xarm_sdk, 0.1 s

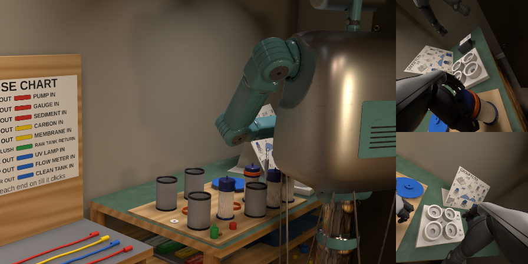R 461 -225 249, 0 0 -100, 100 0 0, 96, tips 15 -12 123, 21 106 124, 4 106 125. L 414 -63 131, 3 5 -100, -87 50 -1, 72, tips 15 -1 123, 24 -88 125, 6 -88 125. Base. Camera -1206 910 658, 92 -34 -21, -34 -94 3
right.set_servo_cartesian([461.3, -224.9, 248.6, 180.0, 0.0, 90.0])
right.set_gripper_position(850)
right.move_thumb(15.0, -12.0, 123.1)
right.move_index(21.2, 105.6, 124.3)
right.move_middle(4.0, 106.3, 125.3)
left.set_servo_cartesian([414.4, -63.1, 131.1, -179.6, 3.2, -120.0])
left.set_gripper_position(636)
left.move_thumb(14.7, -0.9, 123.3)
left.move_index(24.0, -87.5, 125.0)
left.move_middle(6.1, -88.1, 124.7)
base.move(0.0, 0.0, 0.0)

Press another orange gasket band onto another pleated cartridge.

right.set_servo_cartesian([461.3, -225.0, 248.3, 180.0, 0.0, 90.0])
left.set_servo_cartesian([414.9, -63.5, 132.2, -179.6, 3.2, -120.0])
left.set_gripper_position(660)
left.move_thumb(14.7, -1.6, 124.2)
left.move_index(24.0, -91.0, 124.9)
left.move_middle(6.1, -90.8, 125.6)
